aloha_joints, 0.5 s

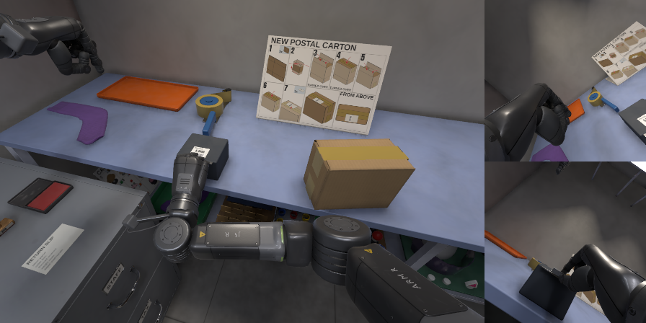R joints 64 1 -88 83 -41 -92 92, 599 72 885, 86 -13 -49, 48 -7 87, 0, tips 15 44 124, 16 54 125, 7 44 65, -9 40 58, -21 40 53. L joints 92 51 -55 90 72 -55 13, 648 237 1118, 45 -21 -87, -79 36 -50, 0, tips 21 -44 80, 17 -48 125, 6 -44 74, -10 -40 66, -22 -39 60. Torso joints 215. Base. Head -6 36. Camera 140 -7 1307, 73 -8 -68, -10 -99 1
[1.600, 0.895, -0.959, 1.578, 1.265, -0.965, 0.224, 0.00, 0.021, -0.044, 0.080, 0.017, -0.048, 0.125, 0.006, -0.044, 0.074, -0.010, -0.040, 0.066, -0.022, -0.039, 0.060, 1.118, 0.014, -1.534, 1.452, -0.711, -1.599, 1.609, 0.00, 0.015, 0.044, 0.124, 0.016, 0.054, 0.125, 0.007, 0.044, 0.065, -0.009, 0.040, 0.058, -0.021, 0.040, 0.053, 0.215, 0.000, 0.000, 0.000, -0.103, 0.628]

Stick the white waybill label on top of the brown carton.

[1.601, 0.894, -0.959, 1.578, 1.265, -0.965, 0.224, 0.00, 0.021, -0.044, 0.080, 0.017, -0.048, 0.125, 0.006, -0.044, 0.074, -0.010, -0.040, 0.067, -0.022, -0.039, 0.060, 1.185, 0.015, -1.518, 1.523, -0.704, -1.647, 1.541, 0.00, 0.016, 0.057, 0.119, 0.019, 0.040, 0.120, 0.007, 0.045, 0.062, -0.010, 0.041, 0.056, -0.021, 0.040, 0.052, 0.215, 0.000, 0.000, 0.000, -0.102, 0.628]
